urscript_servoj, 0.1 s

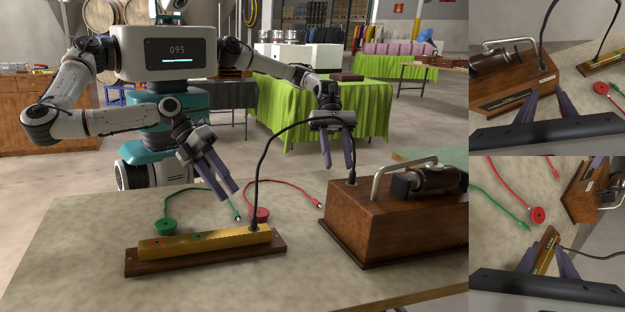R joints 57 34 -76 115 -153 68 -25, 530 -35 902, 63 30 -71, 71 15 69, 44. L joints 45 64 -51 101 -107 41 -1, 602 273 943, 65 -40 -64, -52 -85 1, 44. Torso joints 383. Base. Camera 1171 -403 1280, -80 48 -35, 51 86 1
servoj([0.9880, 0.5963, -1.3273, 2.0053, -2.6688, 1.1891, -0.4291]) # right
rq_move(166) # right
servoj([0.7925, 1.1154, -0.8919, 1.7614, -1.8621, 0.7138, -0.0257]) # left
rq_move(166) # left
set_torso([0.383])
set_base([0.000, 0.000, 0.0000])

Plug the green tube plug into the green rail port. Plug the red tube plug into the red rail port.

servoj([1.1109, 0.5055, -1.4233, 1.9684, -2.5905, 1.3260, -0.5752]) # right
servoj([0.8602, 1.0705, -0.9193, 1.7908, -1.9947, 0.8907, 0.1445]) # left
